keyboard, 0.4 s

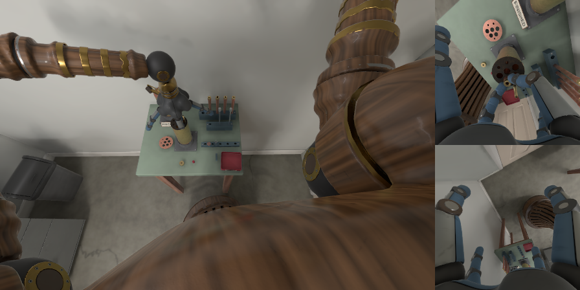R 667 402 283, 0 100 0, -93 0 -37, 195, tips 0 -110 179, 109 0 179, 0 109 179, -109 0 179. L -162 612 401, 0 100 0, -28 1 96, 10, tips 0 14 178, 138 0 164, 0 -15 178, -138 0 164. Base. Camera 829, 0 91 43, 100 0 0

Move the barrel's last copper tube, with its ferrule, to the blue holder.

L> d1 r13 x10 index -11 0 7 middle 0 1 -1 ring 11 0 7
